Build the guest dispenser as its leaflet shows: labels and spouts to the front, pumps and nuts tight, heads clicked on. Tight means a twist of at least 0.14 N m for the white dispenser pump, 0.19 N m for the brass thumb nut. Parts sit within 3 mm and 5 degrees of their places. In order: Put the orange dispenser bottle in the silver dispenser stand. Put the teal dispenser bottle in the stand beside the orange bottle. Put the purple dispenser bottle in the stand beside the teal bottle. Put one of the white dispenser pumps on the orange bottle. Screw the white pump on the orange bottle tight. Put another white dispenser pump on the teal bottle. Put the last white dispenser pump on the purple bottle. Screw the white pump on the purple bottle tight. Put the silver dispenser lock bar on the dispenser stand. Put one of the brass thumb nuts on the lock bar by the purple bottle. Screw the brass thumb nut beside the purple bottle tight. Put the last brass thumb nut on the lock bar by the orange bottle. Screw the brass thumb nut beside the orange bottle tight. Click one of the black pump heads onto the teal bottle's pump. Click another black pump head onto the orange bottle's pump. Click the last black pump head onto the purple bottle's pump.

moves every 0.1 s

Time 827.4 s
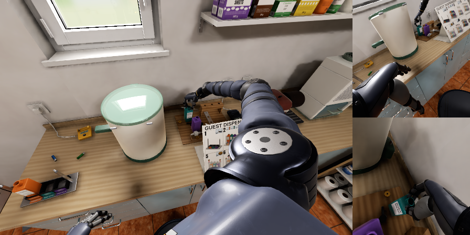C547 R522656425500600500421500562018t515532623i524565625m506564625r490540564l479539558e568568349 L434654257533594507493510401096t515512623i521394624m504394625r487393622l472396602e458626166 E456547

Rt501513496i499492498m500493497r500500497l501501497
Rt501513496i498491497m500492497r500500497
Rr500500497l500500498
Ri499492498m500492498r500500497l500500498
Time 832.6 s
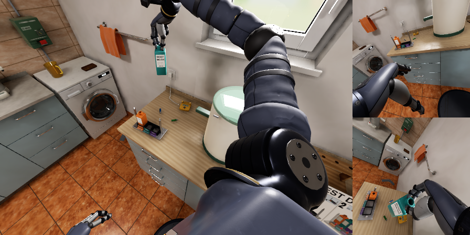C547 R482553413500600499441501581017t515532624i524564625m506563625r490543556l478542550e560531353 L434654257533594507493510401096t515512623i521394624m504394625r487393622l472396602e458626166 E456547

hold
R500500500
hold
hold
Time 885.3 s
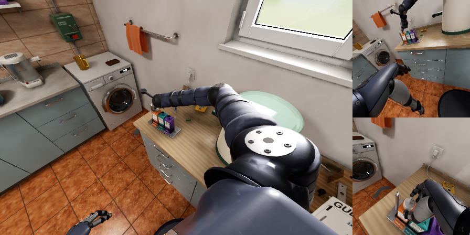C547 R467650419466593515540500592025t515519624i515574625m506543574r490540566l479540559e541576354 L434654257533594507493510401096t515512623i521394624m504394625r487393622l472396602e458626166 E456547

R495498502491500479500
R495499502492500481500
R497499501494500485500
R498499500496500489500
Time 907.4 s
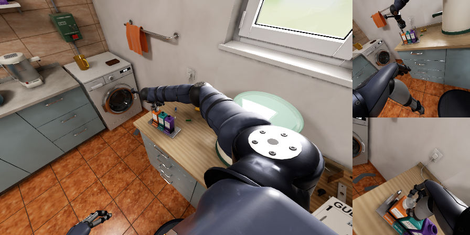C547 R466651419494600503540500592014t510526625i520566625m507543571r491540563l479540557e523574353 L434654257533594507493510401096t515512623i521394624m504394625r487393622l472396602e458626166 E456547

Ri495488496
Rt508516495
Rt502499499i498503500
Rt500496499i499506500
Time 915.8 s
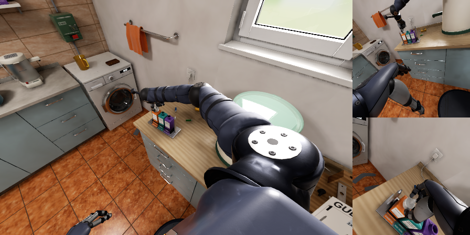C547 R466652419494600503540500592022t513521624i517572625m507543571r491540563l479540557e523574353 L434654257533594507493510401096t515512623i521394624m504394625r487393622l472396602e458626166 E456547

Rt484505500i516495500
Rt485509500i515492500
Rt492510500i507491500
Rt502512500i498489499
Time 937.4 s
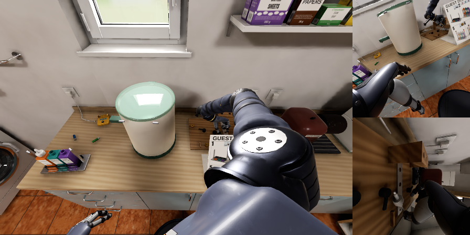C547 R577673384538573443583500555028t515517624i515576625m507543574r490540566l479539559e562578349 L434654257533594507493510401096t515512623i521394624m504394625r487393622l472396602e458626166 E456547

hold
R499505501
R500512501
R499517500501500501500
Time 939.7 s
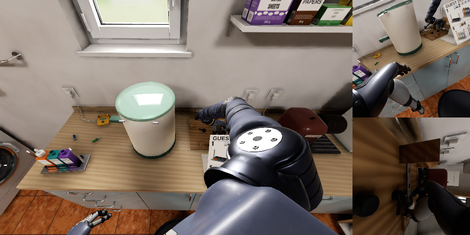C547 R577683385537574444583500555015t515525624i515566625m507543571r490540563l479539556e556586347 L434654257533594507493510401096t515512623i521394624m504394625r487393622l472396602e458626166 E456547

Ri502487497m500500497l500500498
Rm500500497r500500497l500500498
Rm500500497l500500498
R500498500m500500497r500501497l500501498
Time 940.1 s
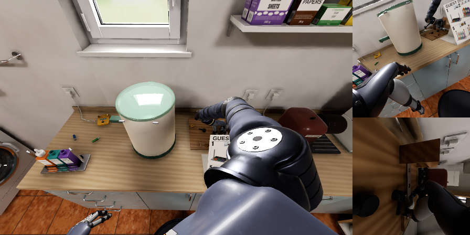C547 R577683385537574444583500555015t515525624i515566625m507543567r491540559l479540554e556586347 L434654257533594507493510401096t515512623i521394624m504394625r487393622l472396602e458626166 E456547

R499489501
R498478502m500501498l500501498
R494466503502499502500r499501499
R489456506505497504500
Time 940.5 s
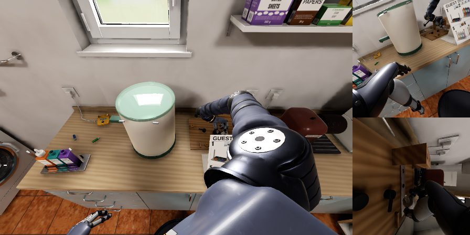C547 R575674386537575445583500556016t515525624i515566625m507544564r490541557l479541551e562578348 L434654257533594507493510401096t515512623i521394624m504394625r487393622l472396602e458626166 E456547

R484447509508496505500m500501499r499501499l500501499
R480442510509495507500
R477440510510494509500
R476439510511494509500r500501499
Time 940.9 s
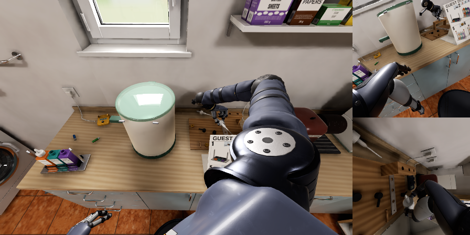C547 R567650390532586459578500562016t515525624i515566625m507545563r490542556l478542551e577561346 L434654257533594507493510401096t515512623i521394624m504394625r487393622l472396602e458626166 E456547

R476439509511494510500
R476440508511493510500
R475440508511493511500
R475440507511493512500
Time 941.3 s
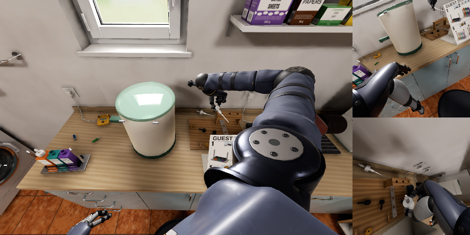C547 R557627394523594476572500569016t515525624i515566625m507545563r490543556l478542551e588553340 L434654257533594507493510401096t515512623i521394624m504394625r487393622l472396602e458626166 E456547

R476440506511492513500
R476441505512492513500
R476441504512492514500
R477441503511492514500
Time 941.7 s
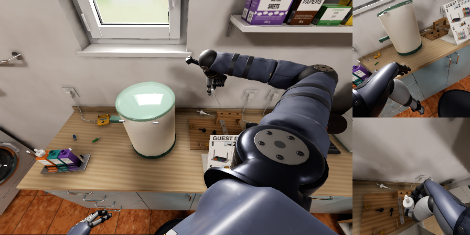C547 R545598398503600498562500578016t515525624i515566626m507545563r490543556l478542551e595549334 L434654257533594507493510401096t515512623i521394624m504394625r487393622l472396602e458626166 E456547

R478442502510492515500e509499492
R479445501510492515500e507501494
R482452499509493513500e505501496
R486461499507495511500e503499498
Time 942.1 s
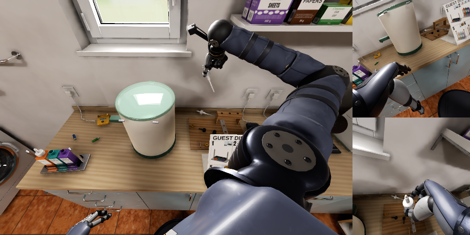C547 R536575399484598510554500584016t515525624i515566626m507545563r490543556l478542551e598548331 L434653257533594507493510401096t515512623i521394624m504394625r487393622l472396602e458626166 E456547

R490472499505496508500e502499499
R493482499503497505500e500500501
R496492500
hold
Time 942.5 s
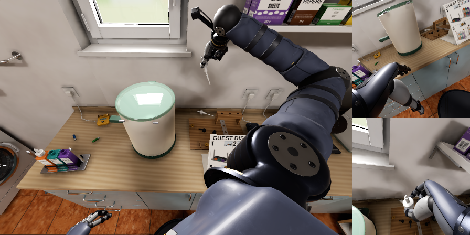C547 R531564399473595516549500587016t515525624i515566625m507545563r490543556l478542551e598548331 L434654257533594507493510401096t515512623i521394624m504394625r487393622l472396602e458626166 E456547

hold
R500500500
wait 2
B500500502
B500500510
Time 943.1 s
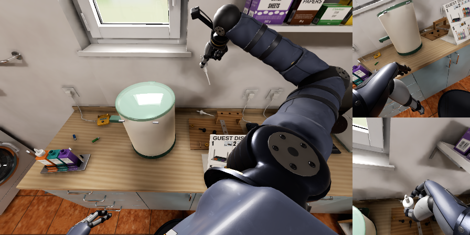C547 R531565399473595516549500587016t515525624i515566625m507545563r490543556l478542551e598548331 L434654257533594507493510401096t515512623i521394624m504394625r487393622l472396602e458626166 E456547

B500500522
R498500500 B500500533
B500500543
L499500499 B500500553
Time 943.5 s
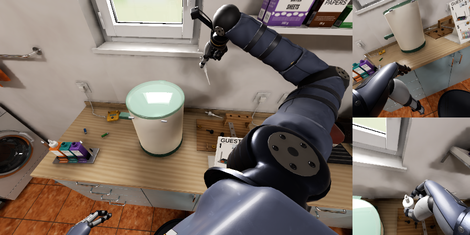C547 R531565399473595516549500587016t515525624i515566626m507545563r490543556l478542551e597548331 L434654257533594507493510401096t515512623i521394624m504394625r487393622l472396602e457626166 E456547

R498499499 L499500499 B500500561
B500500567
B500500572
R499500500 B500500576
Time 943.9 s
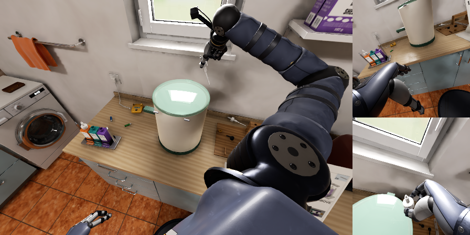C547 R531564399473595516549500587016t515525624i515566625m507545563r490543556l478542551e597548331 L434654257533594507493510401096t515512623i521394624m504394625r487393622l472396602e458626166 E456547

B500500578
B500500578
L500500499 B500500576
B500500573
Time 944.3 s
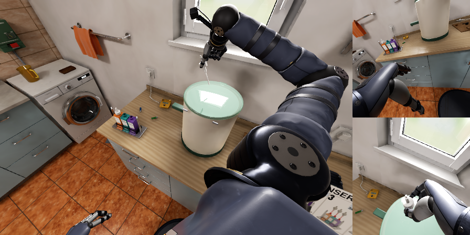C547 R530565399473595515549500587016t515525624i515566626m507545563r490543556l478542551e597548332 L434654257533594507493510401096t515512623i521394624m504394625r487393622l472396602e458626166 E456547

B500500569
B500500562
B500500554
B500500546
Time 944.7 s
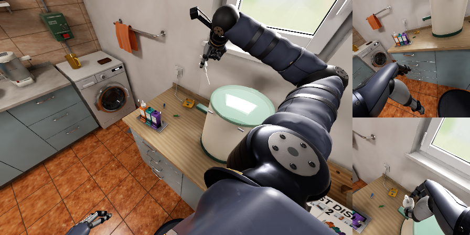C547 R530565399473595516549500587016t515525624i515566626m507545563r490543556l478542551e597548332 L434654257533594507493510401096t515512623i521394624m504394625r487393622l472396602e458626166 E456547

R502500499 B500500536
Rt502514497i501488497 B500500525
R502499500 L501500501 B500500513
R503499500
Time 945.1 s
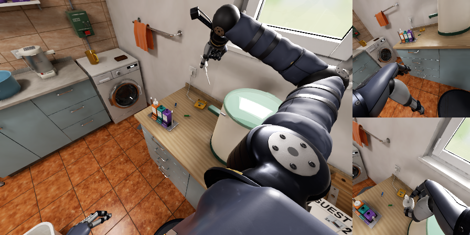C547 R531564399473595516549500587016t516525624i515567626m507545563r490543556l478542551e598548332 L434654257533594507493510401096t515512623i521394624m504394625r487393622l472396602e458626166 E456547

R502500500
hold
hold
hold
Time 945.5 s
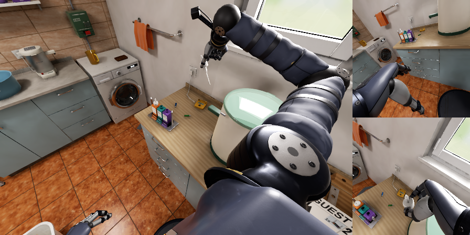C547 R531565399473595516549500587016t516525624i515567626m507545563r490543556l478542551e597548331 L434654257533594507493510401096t515512623i521394624m504394625r487393622l472396602e458626166 E456547

R492507502501500501500
R484515506502500503500
R475523510503500505500
R469530513504499507500
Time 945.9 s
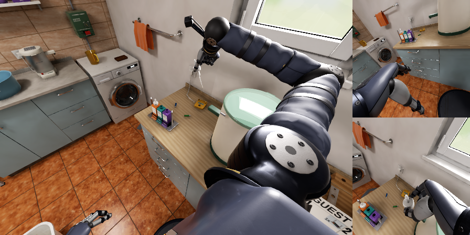C547 R523572402468593519549499587016t516525625i515567626m507545563r490543556l478542551e596548333 L434654257533594507493510401096t515512623i521394624m504394625r487393622l472396602e457626166 E456547

R463536516504499508500
R460540518505500509500
R458542520506500509500
R458543521506499510500t500513496i502487496
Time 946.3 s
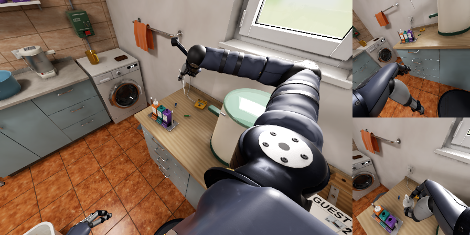C547 R505590411456586525548499588016t516525624i515567626m507545563r490543556l478542551e588550340 L434654257533594507493510401096t515512623i521394624m504394625r487393622l472396602e458626166 E456547

R459544521505499510500
R460544520505500510500
R461543520506500510500e468514518
R463542519506500509500
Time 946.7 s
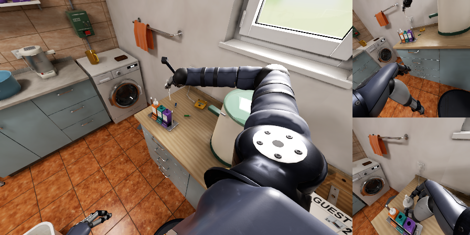C547 R489606418445578530548500588016t515525624i515566625m507545563r490543556l478542551e575555348 L434654257533594507493510401096t515512623i521394624m504394625r487393622l472396602e458626166 E456547

R467536516505500508500
R473532512504500507500
R481524509
R488517506501500502500
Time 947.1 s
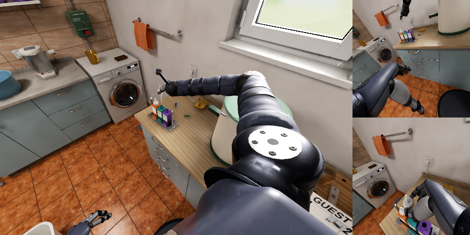C547 R476621425438571533547500588016t515525624i515566625m507545563r490543556l478542551e563563352 L434654257533594507493510401096t515512623i521394624m504394625r487393622l472396602e458626166 E456547

R495508503
R499502501501500501500
hold
hold
hold
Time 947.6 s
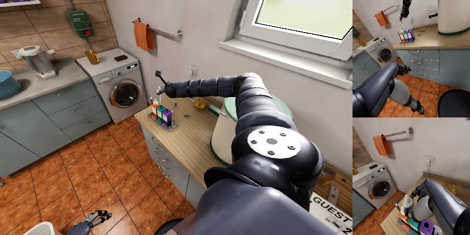C547 R475622425437570534547500588016t515525624i515566625m507545563r490543556l478542551e562565353 L434654257533594507493510401096t515512623i521394624m504394625r487393622l472396602e458626166 E456547

hold
R500499500
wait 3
R499507500501501499500
R499515500502501499500
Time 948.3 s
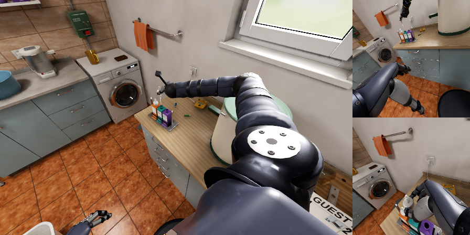C547 R475623425438570535548499588016t515525624i515566625m507545563r490543556l478542551e561565353 L434654257533594507493510401096t515512623i521394624m504394625r487393622l472396602e458626166 E456547

R499522500
R500526500
R500528500e490510500
R500528500
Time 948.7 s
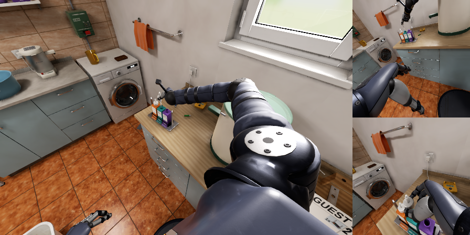C547 R475634426438570536548498588016t515525624i515566625m507545563r490543556l478542551e557570353 L434654257533594507493510401096t515512623i521394624m504394625r487393622l472396602e458626166 E456547

R500528500
R500528499
R500526499e494519495
R501523499e495521494
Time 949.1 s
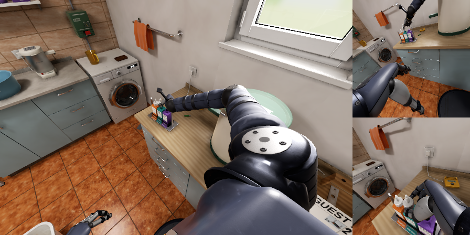C547 R475645426438570536548497588016t515525624i515566625m507545563r490543556l478542551e554577351 L434654257533594507493510401096t515512623i521394624m504394625r487393622l472396602e458626166 E456547

R500518499e496516495
R501512500e497511496
R500506500
hold
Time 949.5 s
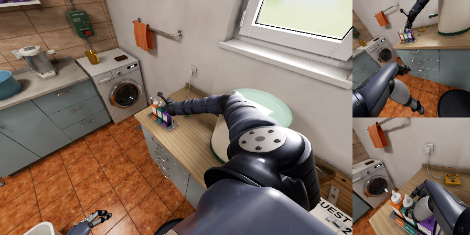C547 R475652426438569536548497588016t515525624i515566625m507545563r490543556l478542551e553582350 L434654257533594507493510401096t515512623i521394624m504394625r487393622l472396602e458626167 E456547

hold
hold
R500501501500500500500
hold
hold
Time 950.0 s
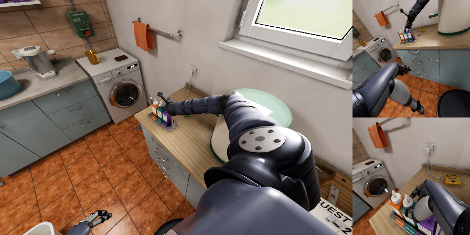C547 R475652426438569536548497588016t515525624i515566625m507545563r490543556l478542551e553582350 L434654257533594507493510401096t515512623i521394624m504394625r487393622l472396602e458626167 E456547

hold
Rt499508499i501492499
R500501500t500501500i500499500
Rt500499500i500501500
Rt500498500i500502500
Rt500497500i500503500
Rt500496500i500506500m500499502r500499502l500499501
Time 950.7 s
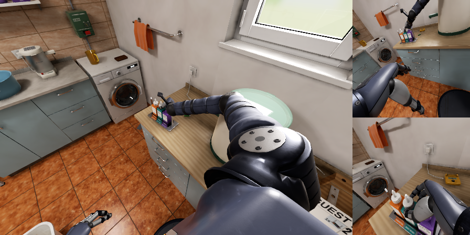C547 R475652426438569536548497588021t515521624i515570625m507545563r490543556l478542551e553582349 L434654257533594507493510401096t515512623i521394624m504394625r487393622l472396602e458626166 E456547

Rt500496500m500499505r500497503
Rt500498500m500498507r500498506l501498505
Rm499499507r500499504l501499503
Ri500501500m499500506l501499506
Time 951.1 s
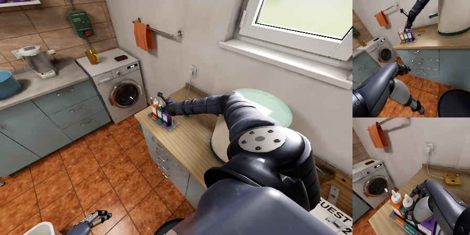C547 R475652426438569536548497588025t515519624i515574625m506543571r490540561l479540555e553582350 L434654257533594507493510401096t515512623i521394624m504394625r487393622l472396602e458626166 E456547

Rr500501504
Rr500500504l500499504
Rl500500502
Rr500500502l500500501
hold
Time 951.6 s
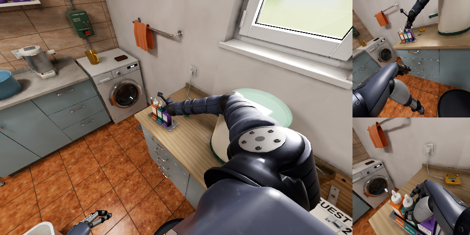C547 R475652426438569536548497588026t515519624i515575625m506543574r490540566l478539559e553582350 L434654257533594507493510401096t515512623i521394624m504394625r487393622l472396602e458626166 E456547

R499500500499500499500m500500501
R499500500498500496500
R498499500496500492500
R498496500494500489500
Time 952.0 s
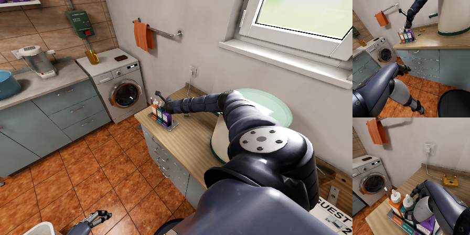C547 R475652426444576533548497588026t515519624i515575625m506543574r490540566l478539560e551581350 L434654257533594507493510401096t515512623i521394624m504394625r487393622l472396602e458626166 E456547

R497494501492500487500
R497494501491500484500
R497495502490500482500
R496497503489500481500
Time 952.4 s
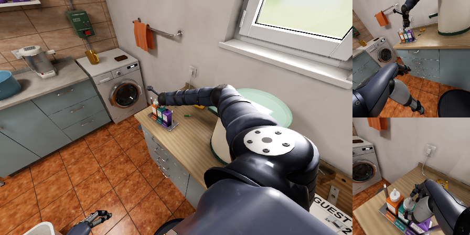C547 R474650426464591521547498588026t515519624i515575625m506543574r490540566l478539560e544576353 L434654257533594507493510401096t515512623i521394624m504394625r487393622l472396602e458626166 E456547

R496498502489500481500
R496498502489500481500
R496499502490500483500
R497499501493500487500
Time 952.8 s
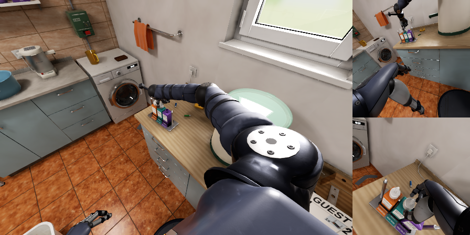C547 R474650426489599506547500588026t515519624i515575625m506543574r490540566l478539560e529575354 L434654257533594507493510401096t515512623i521394624m504394625r487393622l472396602e458626166 E456547

R499499500496500492500
R500499500498500496500
hold
hold
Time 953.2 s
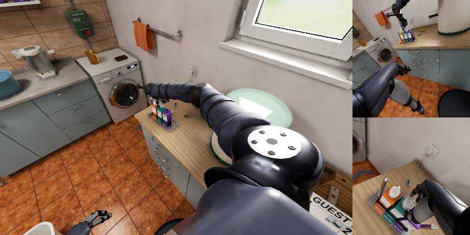C547 R474650426494600503547500588026t515519624i515575625m506543574r490540566l478539560e523575353 L434654257533594507493510401096t515512623i521394624m504394625r487393622l472396602e458626166 E456547

hold
Rt500504500i500495500
hold
R500500500t499504500i500494500
Rt500504500i500494500
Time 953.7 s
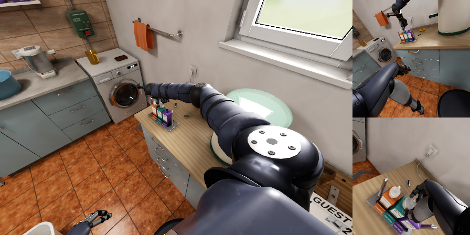C547 R474650426494600503547500588020t515522624i515571626m506543574r490540566l478539560e524575353 L434654257533594507493510401096t515512623i521394624m504394625r487393622l472396602e458626166 E456547

Ri500494500
Rt500499500i500498500
Rt500504499i501495498m500500499r500500499
Rt500510498i501490497m500500497r500500497l501500498
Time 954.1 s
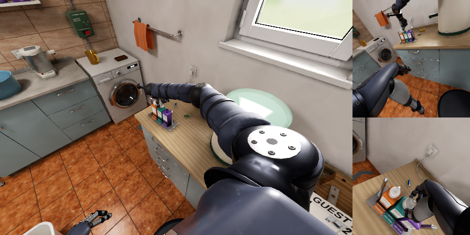C547 R474650426494600503547500588018t515523624i515568626m506543574r490540566l478539560e523575353 L434654257533594507493510401096t515512623i521394624m504394625r487393622l472396602e458626166 E456547

Rt501514497i502488497
Ri501489497m500500497r500500497l501500497
Ri501488497m500500497r500500497
Rm500500497l500500498
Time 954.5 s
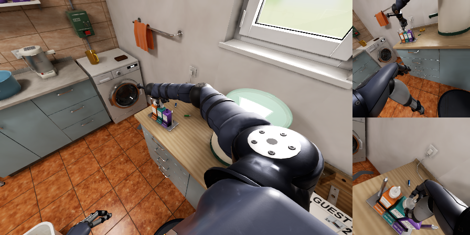C547 R474650426494600503547500588016t515524624i515567625m506543570r490540562l479539556e523575353 L434654257533594507493510401096t515512623i521394624m504394625r487393622l472396602e458626166 E456547

Rm500500497r500500497l500500498
Rm500500497l500500498
hold
Rm500500497r500501497l500501498
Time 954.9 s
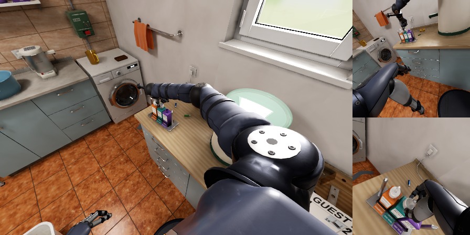C547 R474650426494600503547500588016t515524624i515567625m506544566r490540559l479540554e523575353 L434654257533594507493510401096t515512623i521394624m504394625r487393622l472396602e458626166 E456547

hold
hold
Rm500501498r500501499l500501498
hold
hold
Rr499501499
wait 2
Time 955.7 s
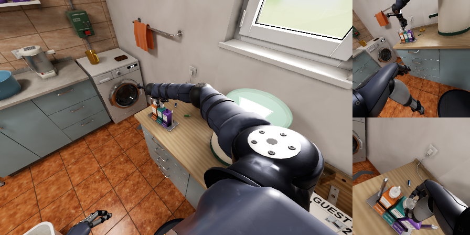C547 R474650426494600503547500588017t515524624i515567625m506545563r490542556l478541551e523575353 L434654257533594507493510401096t515512623i521394624m504394625r487393622l472396602e458626166 E456547

Rt501509498i502491498m500500501r500500501l500500501
Rt500497500i500503500m500500502r500499502
Rt499495500i501505500m500500503r500499503l501499502
Rt493497500i506503500l501499502
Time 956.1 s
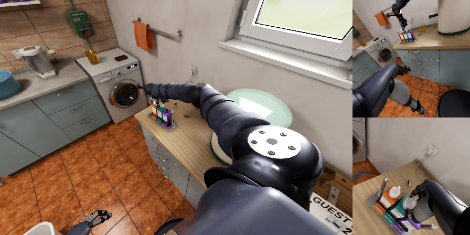C547 R474650426494600503547500588022t514521624i516570625m506544565r490541558l478541553e523575353 L434654257533594507493510401096t515512623i521394624m504394625r487393622l472396602e458626166 E456547

Rt487501500i513499500m500500502r500500502
Rt483507500i516493500m500500502r500500502l500500502
Rt487509500i511491500
Rt496510500i504491499m500500502
